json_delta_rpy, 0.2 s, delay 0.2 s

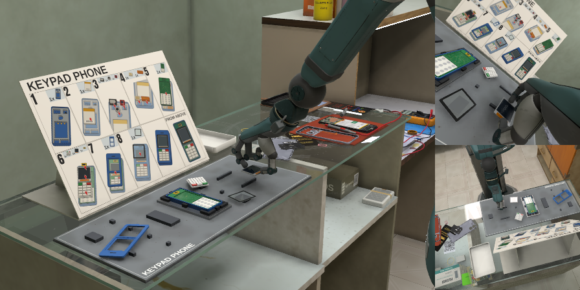R 552 -97 36, 2 3 -100, 96 -27 1, 24, tips 17 20 106, 16 74 108, 6 44 68. Camera 74 1033 534, 43 -84 -33, -89 -45 -1

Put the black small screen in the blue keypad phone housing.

{"arm": {"position": {"x": 23.3, "y": 39.5, "z": -0.6}, "rotation": {"roll": -0.2, "pitch": -0.1, "yaw": 4.5}, "grip": 0.09, "thumb": {"thumb_x": 0.1, "thumb_y": 1.2, "thumb_z": 0.7}, "index": {"index_x": 0.0, "index_y": -0.9, "index_z": -0.3}, "middle": {"middle_x": 0.0, "middle_y": 0.0, "middle_z": -1.1}}}
